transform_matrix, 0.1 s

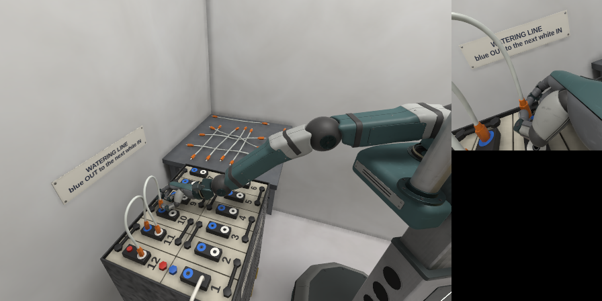R 186 842 905, -41 77 -48, 85 52 10, 2, tips 19 34 107, 19 58 109, 7 45 63. Base. Camera -372 671 1479, 84 -10 -54, -13 -99 -1
matrix: -0.324 0.850 -0.415 0.186 0.368 0.517 0.773 0.842 0.872 0.098 -0.480 0.905; gripper: 0.002; thumb: 0.019 0.034 0.107; index: 0.019 0.058 0.109; middle: 0.007 0.045 0.063
base: 0.000 0.000 0.000

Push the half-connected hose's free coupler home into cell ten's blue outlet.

matrix: -0.324 0.851 -0.414 0.186 0.368 0.516 0.773 0.842 0.871 0.098 -0.481 0.901; gripper: 0.000; thumb: 0.020 0.059 0.090; index: 0.025 0.032 0.086
